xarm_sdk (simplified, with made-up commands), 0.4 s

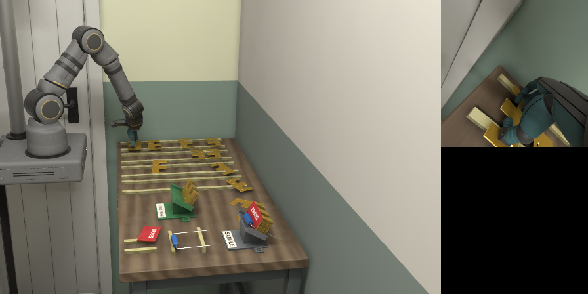R 349 271 859, 2 -2 -100, 7 100 -2, 18, tips 14 18 91, 14 61 91, 6 37 62. Base. Camera 321 -1751 1626, 17 92 -36, 98 -17 3
arm.set_servo_cartesian([348.7, 271.2, 858.8, -179.1, 1.3, 175.8])
arm.set_gripper_position(194)
arm.move_thumb(13.7, 17.9, 91.0)
arm.move_index(13.9, 60.9, 91.3)
arm.move_middle(5.7, 36.9, 62.2)
base.move(0.0, 0.0, 0.0)

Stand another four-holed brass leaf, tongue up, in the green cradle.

arm.set_servo_cartesian([348.4, 271.9, 857.5, -179.2, 1.3, 175.8])
arm.set_gripper_position(121)
arm.move_thumb(14.7, 22.9, 90.0)
arm.move_index(14.9, 55.9, 91.3)
arm.move_middle(5.7, 36.9, 62.3)
base.move(0.1, 0.1, 0.0)
